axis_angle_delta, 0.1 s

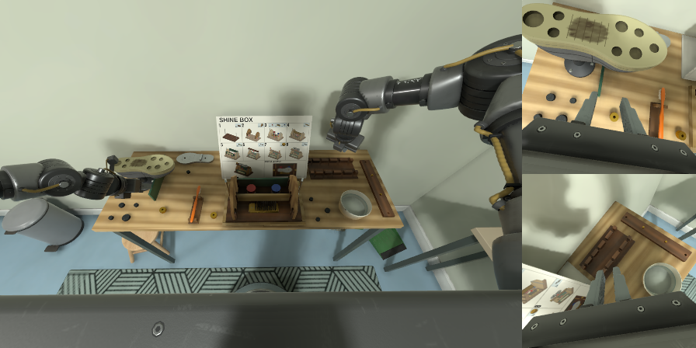R 637 -321 1044, 38 -32 -87, -64 -77 0, 16. L 528 466 945, 51 -2 -86, -4 -100 0, 40. Base. Camera 124 0 1564, 60 -1 -80, -1 -100 0

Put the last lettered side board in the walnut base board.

right position: 0.0 0.0 0.0
left position: -0.3 1.7 -3.2; rotation: 0.00 0.00 1.00 3.0
base: 0.0 0.0 0.0
